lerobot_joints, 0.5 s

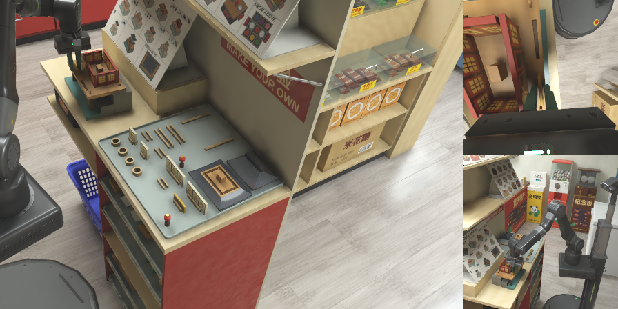R joints -43 43 76 0 61 148, 510 325 112, 0 0 -100, -97 26 0, 14. Torso joints 487. Base. Camera -240 -1009 1179, 57 44 -69, 70 -70 12
{"j1.pos": -42.6, "j2.pos": 43.3, "j3.pos": 75.7, "j4.pos": -0.2, "j5.pos": 60.8, "j6.pos": 147.6, "grip.pos": 13, "t1.pos": 487.0, "forward.pos": 0.0, "left.pos": 0.0, "turn_left.pos": 0.0}

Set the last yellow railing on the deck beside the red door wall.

{"j1.pos": -41.4, "j2.pos": 37.5, "j3.pos": 74.3, "j4.pos": -0.1, "j5.pos": 68.1, "j6.pos": 146.1, "grip.pos": 31, "t1.pos": 487.0, "forward.pos": 0.0, "left.pos": 0.0, "turn_left.pos": 0.0}
